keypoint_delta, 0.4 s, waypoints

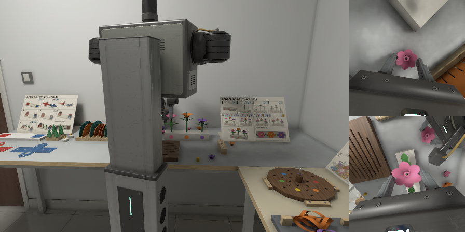R -21 311 1283, 0 100 -1, 7 1 100, 67. L -93 449 1389, 10 98 -18, -88 0 -48, 53. Base. Camera 474, 0 24 97, 100 1 0

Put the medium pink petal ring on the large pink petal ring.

R500527500500500505500500496 L500500501505500502495500497 B500500500
